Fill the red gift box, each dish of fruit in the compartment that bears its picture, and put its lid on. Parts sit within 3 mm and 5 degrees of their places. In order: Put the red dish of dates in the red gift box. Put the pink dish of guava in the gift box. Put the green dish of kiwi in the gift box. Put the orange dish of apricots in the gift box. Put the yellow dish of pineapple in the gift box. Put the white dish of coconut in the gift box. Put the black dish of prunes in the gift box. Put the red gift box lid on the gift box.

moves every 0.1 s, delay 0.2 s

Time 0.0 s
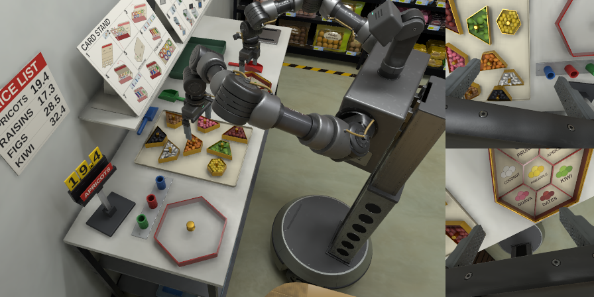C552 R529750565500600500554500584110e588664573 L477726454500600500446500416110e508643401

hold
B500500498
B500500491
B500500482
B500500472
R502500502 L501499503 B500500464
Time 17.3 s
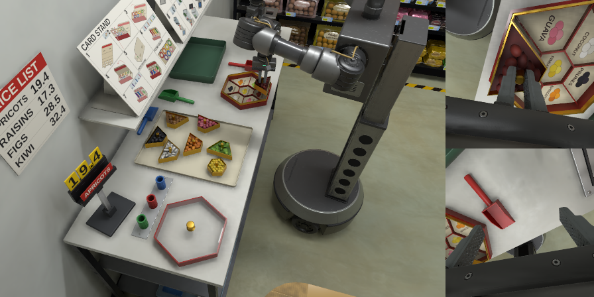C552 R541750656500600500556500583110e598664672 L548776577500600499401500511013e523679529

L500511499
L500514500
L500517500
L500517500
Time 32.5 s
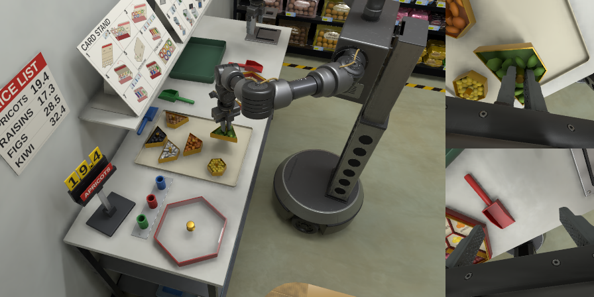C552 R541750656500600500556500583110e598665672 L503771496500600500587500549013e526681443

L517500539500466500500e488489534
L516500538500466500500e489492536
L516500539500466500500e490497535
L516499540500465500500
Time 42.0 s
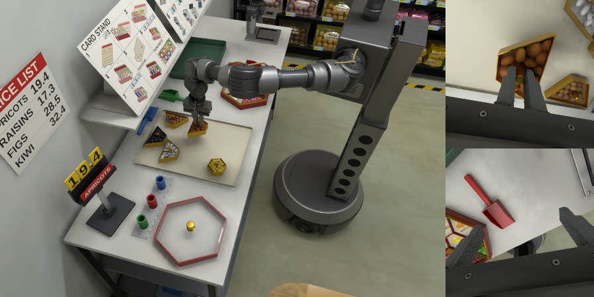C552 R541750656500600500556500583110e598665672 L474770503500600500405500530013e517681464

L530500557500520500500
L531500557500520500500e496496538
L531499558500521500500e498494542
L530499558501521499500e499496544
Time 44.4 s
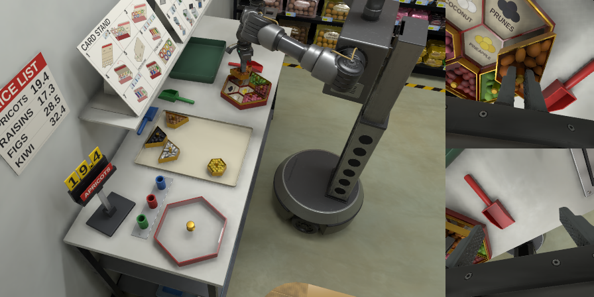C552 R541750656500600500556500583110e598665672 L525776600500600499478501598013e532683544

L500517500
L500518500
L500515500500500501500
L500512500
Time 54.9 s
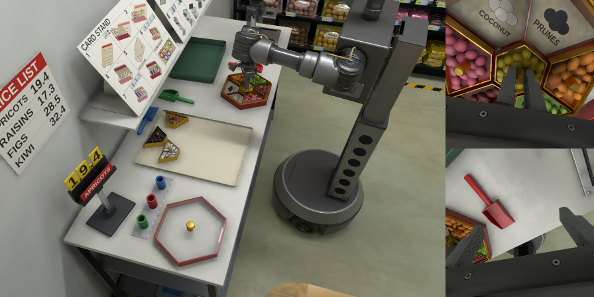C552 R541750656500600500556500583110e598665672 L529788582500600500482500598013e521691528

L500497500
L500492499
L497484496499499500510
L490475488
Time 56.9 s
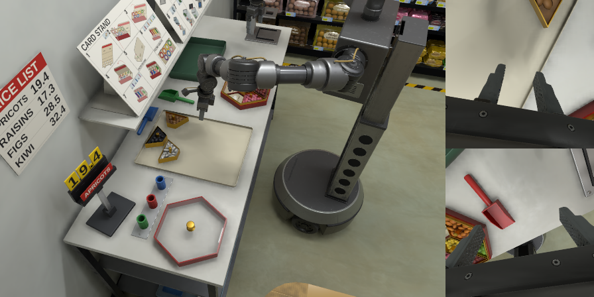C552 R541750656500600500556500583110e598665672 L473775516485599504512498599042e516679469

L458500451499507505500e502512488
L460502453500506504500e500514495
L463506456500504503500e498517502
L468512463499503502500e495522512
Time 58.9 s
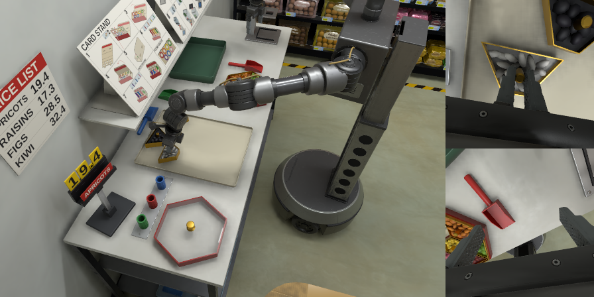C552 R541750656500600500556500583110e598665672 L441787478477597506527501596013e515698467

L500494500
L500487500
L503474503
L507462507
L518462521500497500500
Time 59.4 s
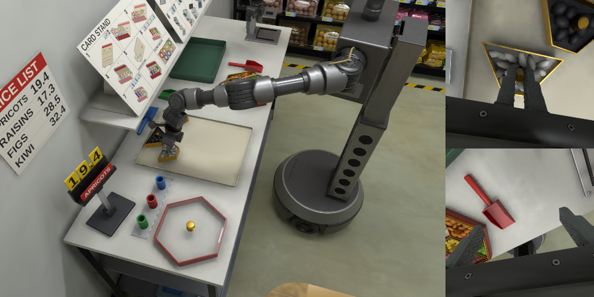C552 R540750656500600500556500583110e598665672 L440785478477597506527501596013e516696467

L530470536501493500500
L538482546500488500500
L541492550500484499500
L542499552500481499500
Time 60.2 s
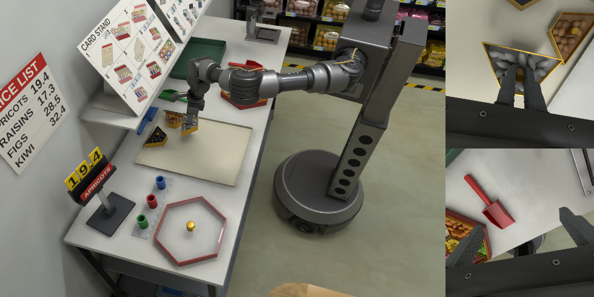C552 R541750656500600500556500583110e598665672 L464770507476597499497500600013e517684463

L542500551500479499500e496482553
L543499551500479499500e499482557
L543499550500479500500e503483560
L543500550500479500500e506488560
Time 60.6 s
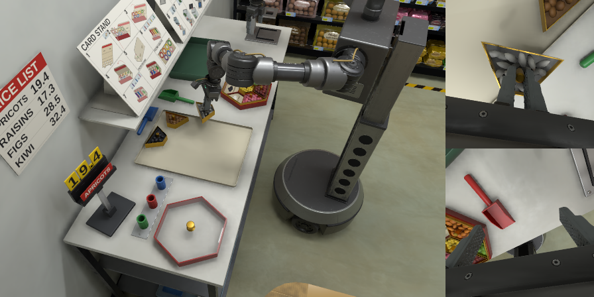C552 R541750656500600500556500583110e598665672 L481770528477597492469500595013e514679481

L542500550500479500500e511488563
L541501550500481500500e514491560
L540502548500485500500e518491557
L535505542501491500500e516499547
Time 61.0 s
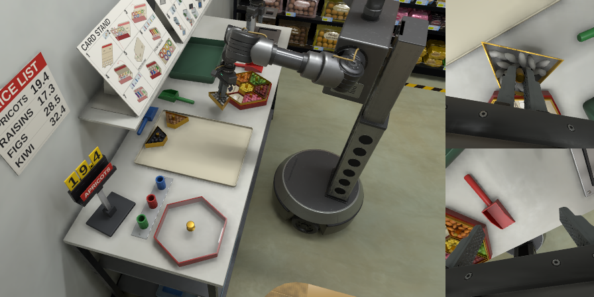C552 R541750656500600500556500583110e598665672 L499770548480597486442500582013e517673506

L527508533501496500500e513505536
L517511520
L508511510
L503508503
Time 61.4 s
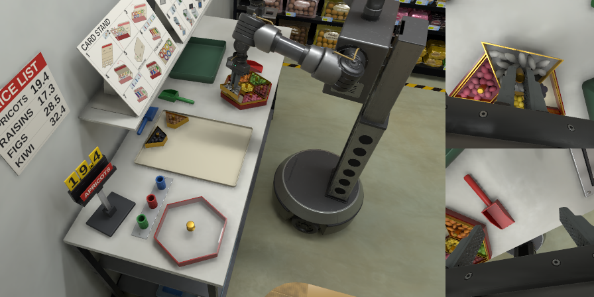C552 R541750656500600500556500583110e598665672 L513772566482597483431500572013e523672526

hold
hold
hold
L501503500500499500500
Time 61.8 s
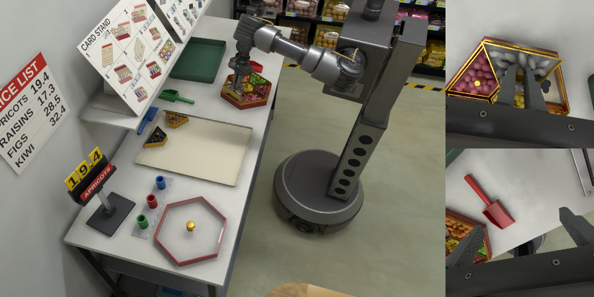C552 R540750656500600500556500583110e598665672 L515775568483597483431500572013e524675529

L500507500
L500511500
L500514500
L501517500
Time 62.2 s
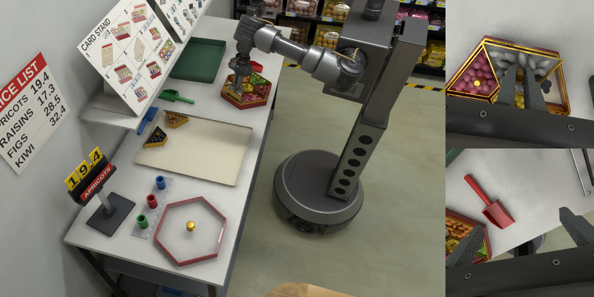C552 R541750656500600500556500583110e598665672 L515776568483597483430500572013e524676529

L501517500
L501516500
L500512500
L500508500
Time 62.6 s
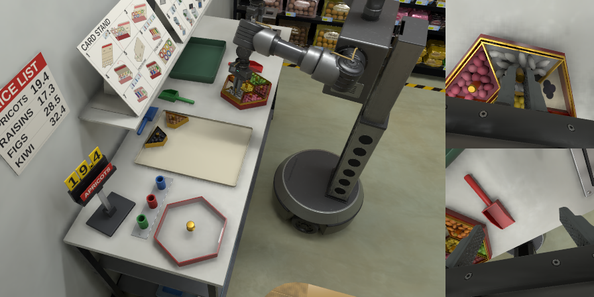C552 R541750656500600500556500583110e598665672 L515783568483597483430500572013e523681530

L500505500
hold
hold
hold
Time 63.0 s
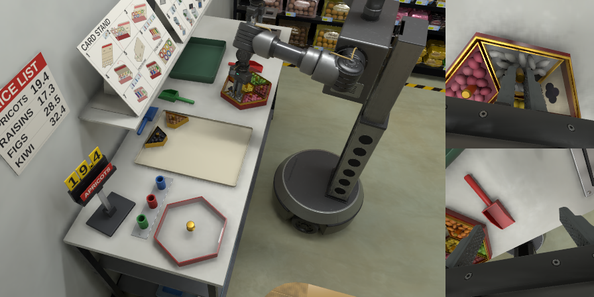C552 R541750656500600500556500583110e598665672 L515787568483597483430500572013e523684531

L500501499499500500519
hold
hold
hold
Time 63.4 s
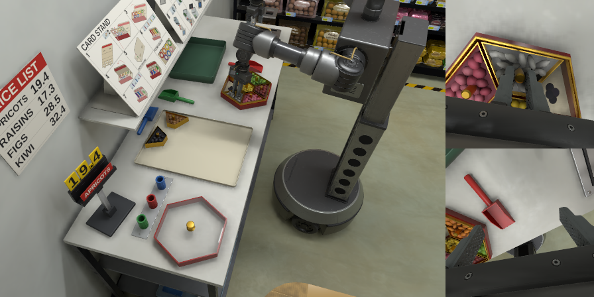C552 R541750656500600500556500583110e598665672 L515787568483597483430501572025e523684531

L500497500
L500491500
L496483496500500500510
L487474490
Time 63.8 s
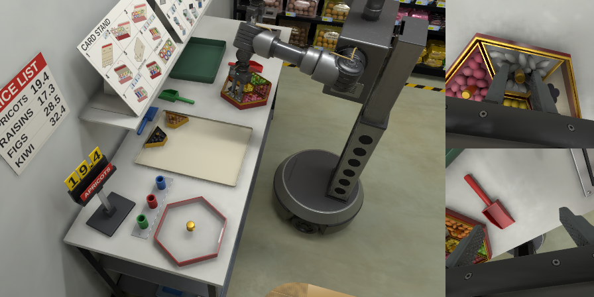C552 R541750656500600500556500583110e598665672 L515787568483597482430501572032e524684531

L475474480501502500500
L462480470501506501500e490480467
L453489463500510502500e489485462
L449495461500513504500
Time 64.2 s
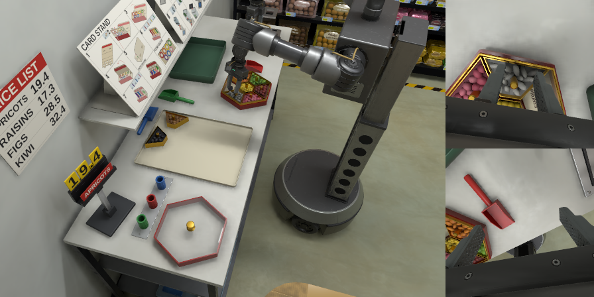C552 R541750656500600500556500583110e598665672 L508777563482597483432500573042e522678526

L449498461500514505500e488502457
L450499461500515505500e487513452
L449499461499515505500e490514452
L448500460499516505500e492517454
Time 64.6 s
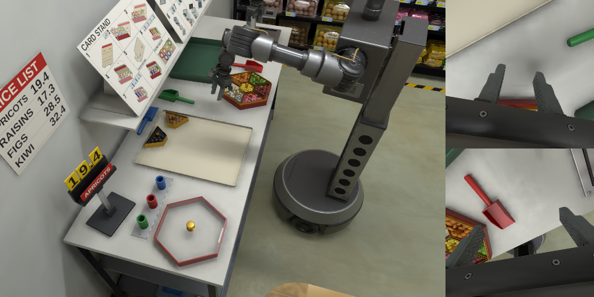C552 R541750656500600500556500583110e598665672 L488775547475596487446497584042e517674509

L449500462498516506500e495518457
L449499461498515506500
L450499461498515507500
L449498462497515507500e501511470
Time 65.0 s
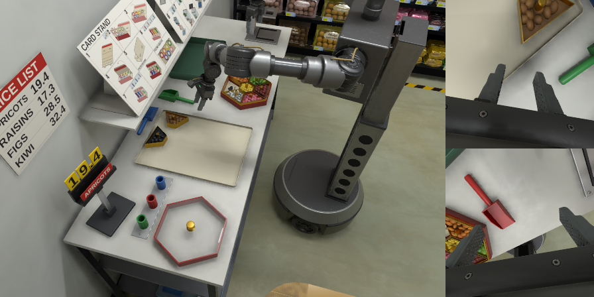C552 R541750656500600500556500583110e598665672 L467775531466594492466496594042e514681490

L449499462497515507500
L449499462497515507500e501515478
L451500463497514506500e501516484
L454503465497511505500e500515495
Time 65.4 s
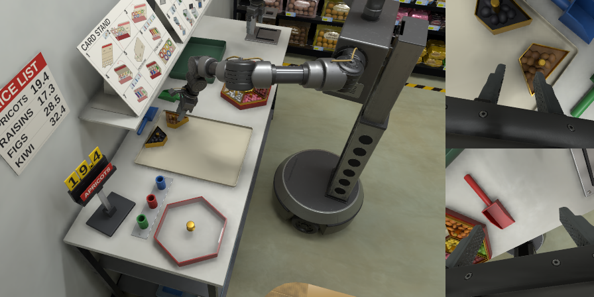C552 R541750656500600500556500583110e598665672 L446775515457590496486497599042e514686478

L460508471498507504500
L467514477499504503500
L479520486
L490522494
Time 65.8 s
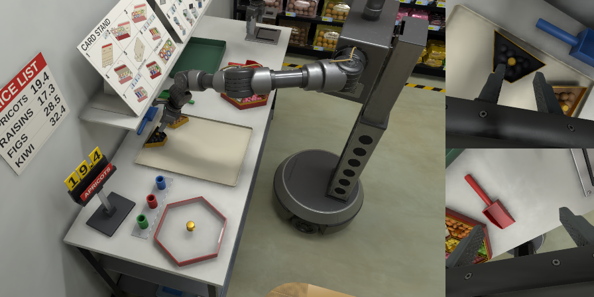C552 R541750656500600500556500583110e598665672 L428777501451587499500501600042e514692476

L497520501
L500514502
L501507502
hold
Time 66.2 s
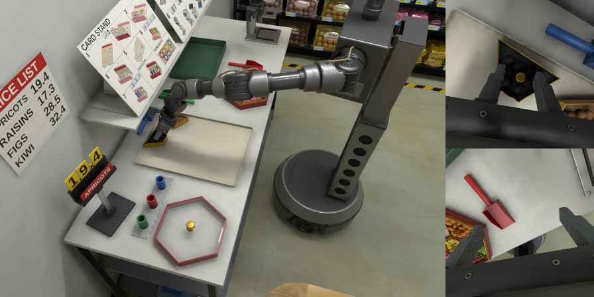C552 R541750656500600500556500583110e598665672 L424785498451587500501501600042e514700481

L500501500
hold
hold
L500500501500500500460
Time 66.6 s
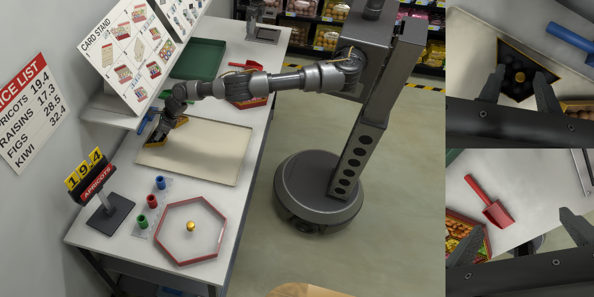C552 R541750656500600500556500583110e598665672 L424787498450587500501501600042e514702481

L501499501500500500460
L501499500500500500460
L500499499500500500467
L500500500
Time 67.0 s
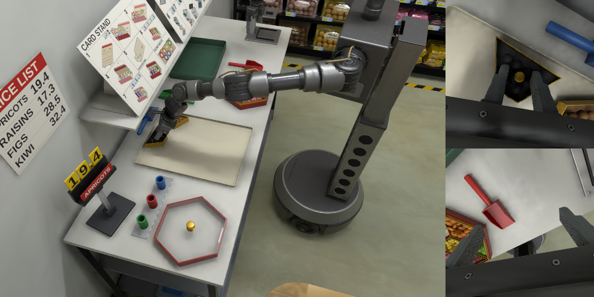C552 R541750656500600500556500583110e598665672 L424787498450587500501501600026e514702482

hold
hold
L500494500
L501487500
L502473502
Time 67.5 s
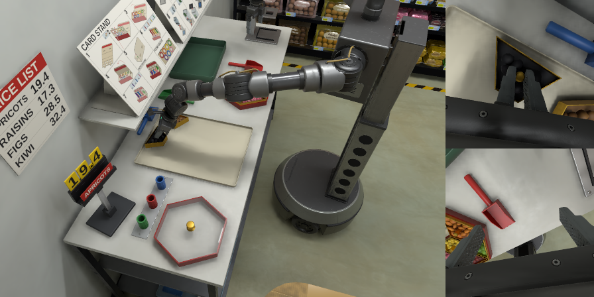C552 R541750656500600500556500583110e598665672 L424786498450587500501501600013e514702481

L507463507
L519462519
L532469532
L540482541500499500500
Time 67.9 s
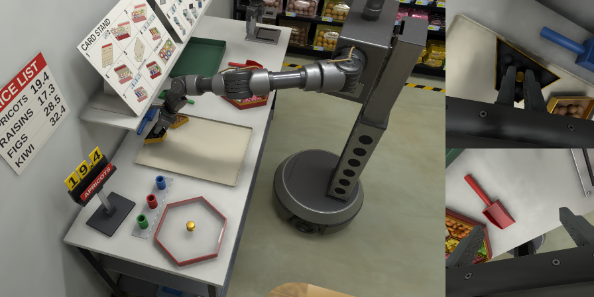C552 R540750656500600500556500583110e598665672 L425778499450587500501501600013e514695478

L543492545e501484503
L544499546500498499500
L544500546500498499500
L546501547500498499500
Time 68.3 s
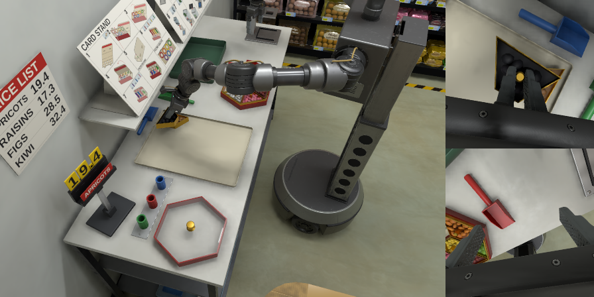C552 R541750656500600500556500583110e598665672 L440769514450586499500501600013e514685474

L545501546
L546501546500498500500e499496534
L545500546500498500500e500497539
L544500546500498500500e502498542
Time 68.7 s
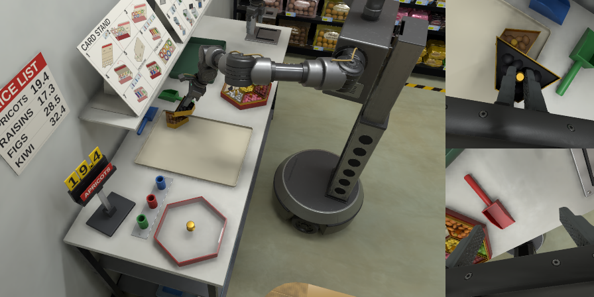C552 R541750656500600500556500583110e598665672 L458769533450587498497501600013e514683483

L545500547e505496547
L544500545500498499500e509489552
L545499545e514484558
L544499545500498500500e518485558
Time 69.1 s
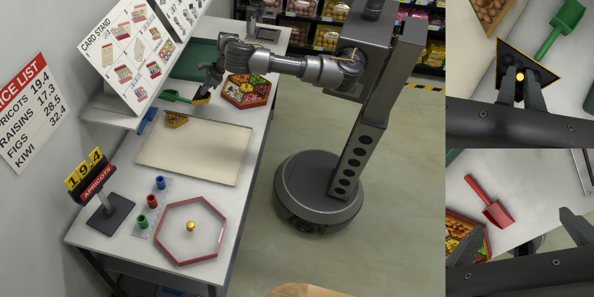C552 R541750656500600500556500583110e598665672 L476769552450587497495500600013e514682500

L545500545e523486559
L543501544500499500500e525491555
L540503542500499500500e527494552
L533507534e525498543
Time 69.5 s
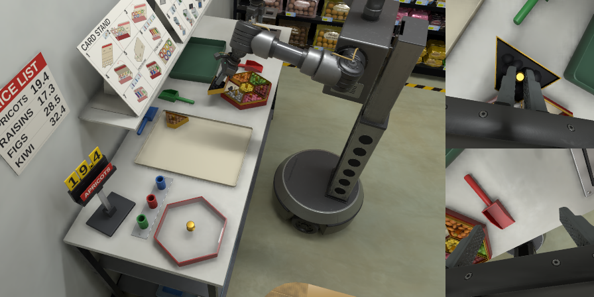C552 R541750656500600500556500583110e598665672 L494769570450587496493500600013e521676523

L526510526e520502532
L515511515
L507510507
hold
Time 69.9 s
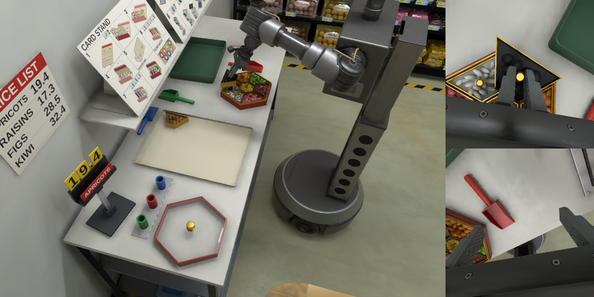C552 R541750656500600500556500583110e598665672 L508772585450587495492501600013e531675542

L501502500
hold
hold
hold
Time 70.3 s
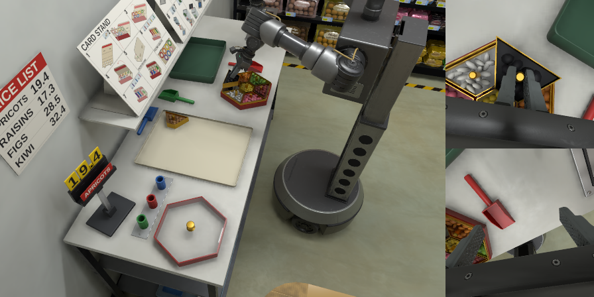C552 R541750656500600500556500583110e598665672 L510774587450587496492500600013e533677544

L500503499
L500507499
L500511500
L500514501
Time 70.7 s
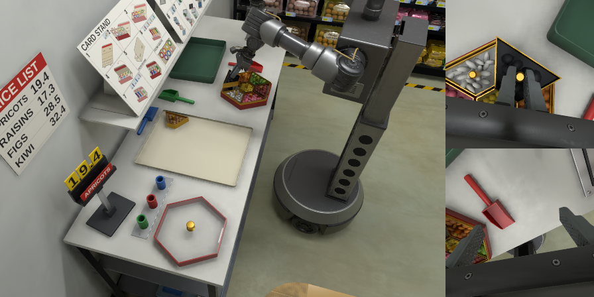C552 R541750656500600500556500583110e598665672 L510775587450587496492500600013e533678544

L500517500
L500517500
L500515500
L500512500
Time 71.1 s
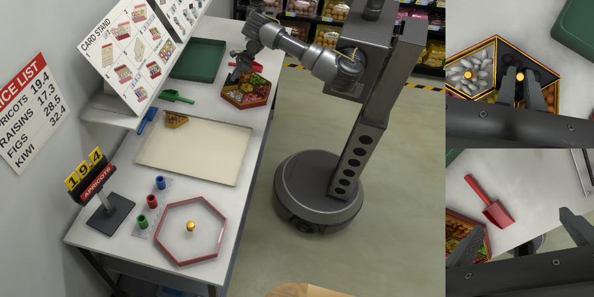C552 R541750656500600500556500583110e598665672 L510781587450587495492500600013e532682545

L500508500
L501505500
hold
hold
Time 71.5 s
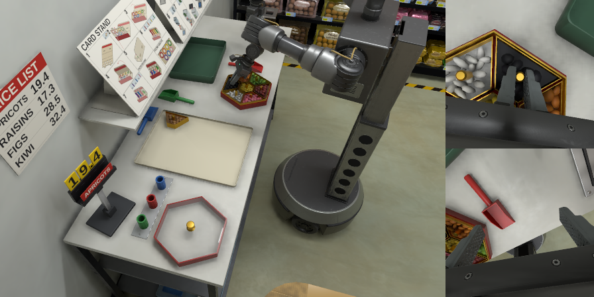C552 R541750656500600500556500583110e598665672 L510786587450587496492500600013e532686546

L500501499500500499519
hold
hold
hold
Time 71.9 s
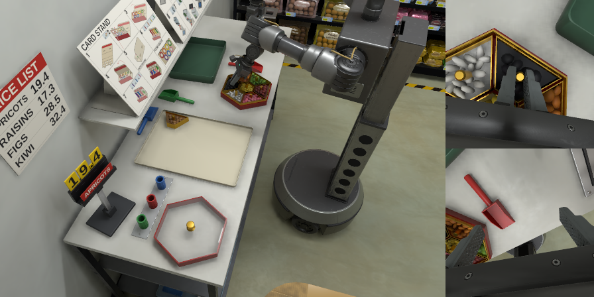C552 R541750656500600500556500583110e598665672 L510786587451587496492500600013e532687546

L500500500
hold
L501496500
L500490500
L498481492500500501528
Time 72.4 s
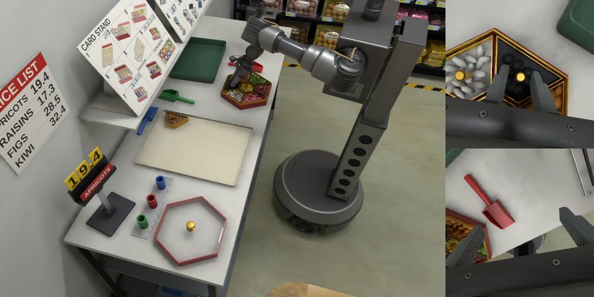C552 R541750656500600500556500583110e598665672 L510787587451587496492500600032e532687546

L496474480
L492474464500500500500e484472469
L489482448e479474457
L487491438500500498500
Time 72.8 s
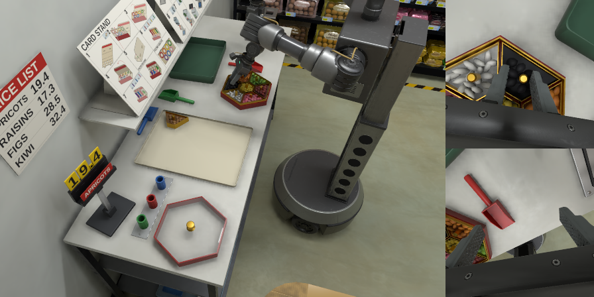C552 R541750656500600500556500583110e598665672 L509780584450587496492500600032e530681542

L486497434500500497500
L486499434500500497500
L486500435500501497500
L487500435500501497500e486504427
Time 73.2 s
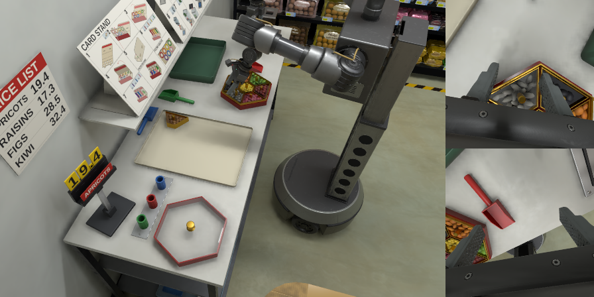C552 R541750656500600500556500583110e598665672 L504775560452588496492500600060e521673521

L487500435500501497500e491507422
L487501435499501496500e497512418
L486501434500501496500e504515416
L487501435500501497500
